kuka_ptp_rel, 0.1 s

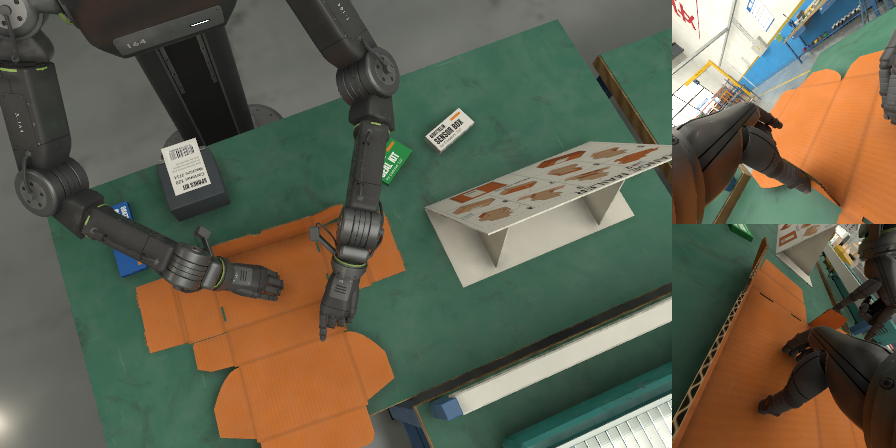R joints 39 22 -53 80 59 -57 -30, 528 -26 814, 2 1 -100, 40 91 2, 72, tips 13 -3 104, 18 80 105, 3 83 105, -10 81 102, -24 82 89. L joints 47 23 -49 69 56 -40 -13, 659 86 883, 22 -15 -96, -75 61 -26, 54, tips 13 6 105, 13 -85 105, 5 -37 62, -8 -34 56, -18 -33 50. Torso joints 763. Base. Camera 801 36 1927, -28 12 -95, 38 93 0

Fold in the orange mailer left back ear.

R: GRIP(72.9)
L: PTP_REL {A1 0.80, A2 0.28, A3 -0.34, A4 -0.58, A5 3.63, A6 -1.81, A7 -5.79}
L: GRIP(55.8)
